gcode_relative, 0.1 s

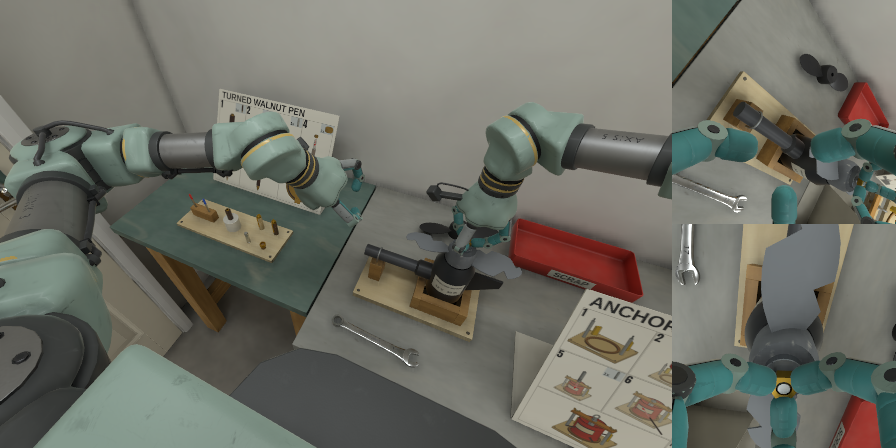R 540 -43 226, 0 0 -100, 94 -33 0, 12, tips 0 -14 132, 13 7 132, -11 6 132. L 502 192 279, 54 -33 -77, 77 -17 61, 40, tips 0 28 132, 24 -14 133, -24 -14 132. Base. Head 25 48. Camera 97 35 697, 60 28 -75, 42 -91 0

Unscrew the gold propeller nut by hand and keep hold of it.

T1 G91 G1 X0.0 Y0.0 Z0.0 A0.1 B0.0 C6.8 S0.0
T2 G91 G1 X0.0 Y0.0 Z0.0 A0.0 B0.0 C0.0 S39.7
